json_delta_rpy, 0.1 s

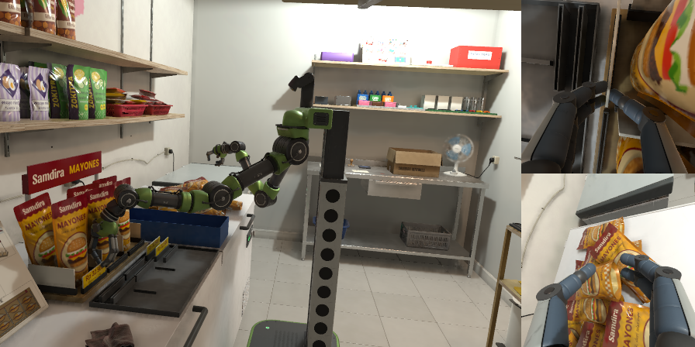R 588 -524 1104, 49 -61 -63, -87 -26 -43, 34, tips 0 -26 146, 12 25 146, -12 25 146. L 668 709 914, -11 34 -93, 99 4 -10, 0, tips 0 9 145, 12 -8 146, -12 -8 146. Base. Camera 14 1954 1477, 11 -98 -17, -99 -12 6

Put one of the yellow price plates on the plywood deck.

{"left": {"grip": 0.02, "thumb": {"thumb_x": 0.0, "thumb_y": 1.4, "thumb_z": 0.2}, "index": {"index_x": 0.0, "index_y": -1.5, "index_z": 0.2}, "middle": {"middle_x": 0.0, "middle_y": -1.6, "middle_z": 0.2}}}
